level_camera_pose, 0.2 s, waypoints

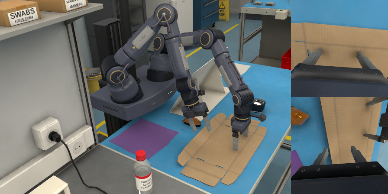R 193 809 1177, 29 93 -21, 75 -36 -56, 70. L 365 865 1140, 2 100 -1, -60 0 -80, 109. Base. Camera 880, -4 47 88, 100 8 0
R548702544529593479575464444070 L591716535502600499440500420109 B500500500

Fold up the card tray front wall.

R548703544529593479575464444070 L590722537502600503440504420110
